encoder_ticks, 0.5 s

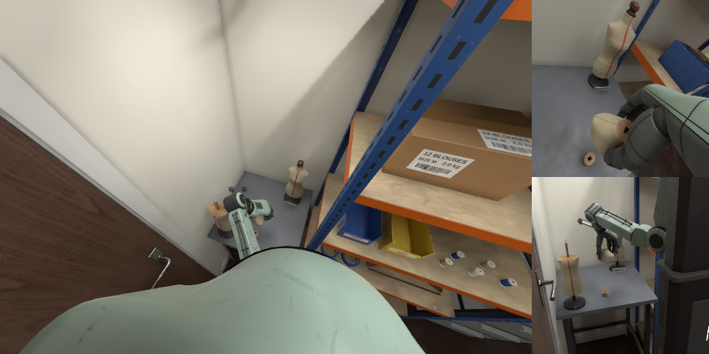R joints -42 2 105 -31 -102 84, 459 210 245, -3 13 -99, 66 -74 -12, 57, tips 20 18 149, 28 94 150, 5 94 150, -16 89 145. Torso joints 833. Base. Head 21 52. Camera 100 27 1085, 57 22 -79, 36 -93 0
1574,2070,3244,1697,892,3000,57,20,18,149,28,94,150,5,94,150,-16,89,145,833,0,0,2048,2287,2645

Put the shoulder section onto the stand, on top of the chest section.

1525,2107,3374,1744,864,2704,42,21,55,140,27,72,146,6,82,148,-16,85,144,833,0,0,2048,2287,2645
